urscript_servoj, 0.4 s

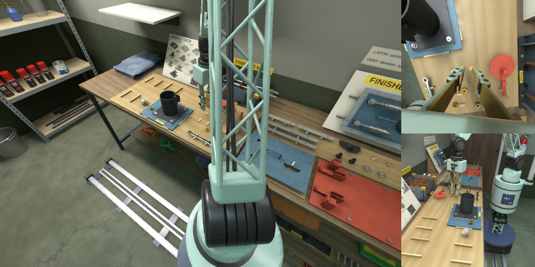R joints 53 30 122 2 28 -37, 416 -496 83, 2 1 -100, -31 -95 -1, 24. Torso joints 105. Base. Camera 23 145 678, 37 -56 -74, -83 -55 0
servoj([0.9204, 0.5316, 2.1244, 0.0426, 0.4816, -0.6388])
rq_move(220)
set_torso([0.105])
set_base([0.000, 0.000, 0.0000])

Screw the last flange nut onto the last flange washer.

servoj([1.0088, 0.5378, 2.1637, 0.0069, 0.4356, -1.0316])
set_base([0.000, 0.000, -0.0003])
